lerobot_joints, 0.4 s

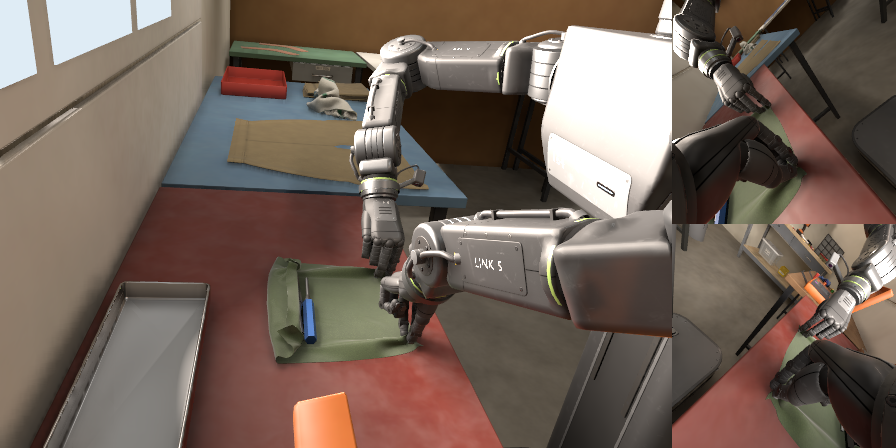R joints 82 53 -110 125 87 -37 -27, 353 -88 14, 0 0 -100, -3 100 0, 0, tips 12 35 105, 20 40 105, 2 41 105, -8 34 52, -18 33 47. L joints 91 48 -122 126 78 -28 -10, 350 70 14, 0 0 -100, -4 100 0, 0, tips 12 -31 105, 20 -40 105, 5 -41 105, -9 -34 55, -18 -33 49. Torso joints 673. Base. Camera 560 612 425, -15 -89 -42, -99 12 10
{"right_j1.pos": 81.6, "right_j2.pos": 53.5, "right_j3.pos": -109.8, "right_j4.pos": 124.5, "right_j5.pos": 86.6, "right_j6.pos": -36.9, "right_j7.pos": -27.1, "right_grip.pos": 0, "right_thumb_x.pos": 11.8, "right_thumb_y.pos": 34.9, "right_thumb_z.pos": 104.9, "right_index_x.pos": 20.3, "right_index_y.pos": 39.7, "right_index_z.pos": 104.7, "right_middle_x.pos": 1.5, "right_middle_y.pos": 40.8, "right_middle_z.pos": 105.5, "right_ring_x.pos": -7.9, "right_ring_y.pos": 34.1, "right_ring_z.pos": 52.3, "right_little_x.pos": -17.7, "right_little_y.pos": 33.4, "right_little_z.pos": 47.2, "left_j1.pos": 91.2, "left_j2.pos": 47.6, "left_j3.pos": -121.7, "left_j4.pos": 126.1, "left_j5.pos": 78.1, "left_j6.pos": -28.4, "left_j7.pos": -10.4, "left_grip.pos": 0, "left_thumb_x.pos": 12.2, "left_thumb_y.pos": -31.0, "left_thumb_z.pos": 104.5, "left_index_x.pos": 19.9, "left_index_y.pos": -40.2, "left_index_z.pos": 104.8, "left_middle_x.pos": 5.3, "left_middle_y.pos": -40.8, "left_middle_z.pos": 105.0, "left_ring_x.pos": -8.6, "left_ring_y.pos": -33.5, "left_ring_z.pos": 54.8, "left_little_x.pos": -18.1, "left_little_y.pos": -32.9, "left_little_z.pos": 49.3, "t1.pos": 673.0, "forward.pos": 0.0, "left.pos": 0.0, "turn_left.pos": 0.0}

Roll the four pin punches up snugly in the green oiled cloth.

{"right_j1.pos": 83.7, "right_j2.pos": 53.8, "right_j3.pos": -107.4, "right_j4.pos": 123.7, "right_j5.pos": 92.5, "right_j6.pos": -39.7, "right_j7.pos": -29.7, "right_grip.pos": 0, "right_thumb_x.pos": 14.4, "right_thumb_y.pos": 53.3, "right_thumb_z.pos": 97.5, "right_index_x.pos": 17.2, "right_index_y.pos": 32.2, "right_index_z.pos": 101.6, "right_middle_x.pos": 4.6, "right_middle_y.pos": 31.9, "right_middle_z.pos": 100.9, "right_ring_x.pos": -8.4, "right_ring_y.pos": 34.1, "right_ring_z.pos": 49.6, "right_little_x.pos": -17.8, "right_little_y.pos": 33.4, "right_little_z.pos": 44.8, "left_j1.pos": 94.3, "left_j2.pos": 48.2, "left_j3.pos": -120.1, "left_j4.pos": 125.5, "left_j5.pos": 85.8, "left_j6.pos": -30.2, "left_j7.pos": -15.2, "left_grip.pos": 0, "left_thumb_x.pos": 14.1, "left_thumb_y.pos": -49.8, "left_thumb_z.pos": 97.8, "left_index_x.pos": 17.5, "left_index_y.pos": -33.9, "left_index_z.pos": 102.1, "left_middle_x.pos": 4.6, "left_middle_y.pos": -32.8, "left_middle_z.pos": 101.1, "left_ring_x.pos": -8.5, "left_ring_y.pos": -33.5, "left_ring_z.pos": 51.0, "left_little_x.pos": -16.8, "left_little_y.pos": -32.9, "left_little_z.pos": 46.6, "t1.pos": 673.2, "forward.pos": -0.2, "left.pos": -0.2, "turn_left.pos": 0.0}
